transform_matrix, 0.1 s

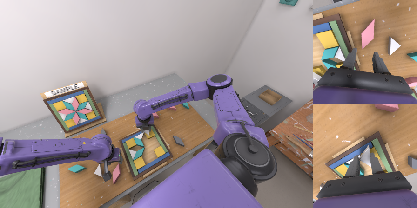R 428 -169 76, 1 0 -100, -41 -91 -1, 33. L 358 51 75, 0 -1 -100, 45 89 -1, 48. Base. Camera 115 -42 720, 53 -34 -77, -54 -84 0
right matrix: 0.913 -0.408 0.005 0.428 -0.408 -0.913 0.003 -0.169 0.003 -0.005 -1.000 0.076; gripper: 0.033
left matrix: -0.895 0.447 0.004 0.358 0.447 0.895 -0.008 0.051 -0.007 -0.006 -1.000 0.075; gripper: 0.048
base: 0.000 0.000 0.000

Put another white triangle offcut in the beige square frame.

right matrix: 0.974 -0.227 0.004 0.379 -0.227 -0.974 0.000 -0.176 0.004 -0.001 -1.000 0.074; gripper: 0.023
left matrix: -0.963 0.271 0.001 0.368 0.271 0.963 -0.006 0.112 -0.003 -0.005 -1.000 0.072
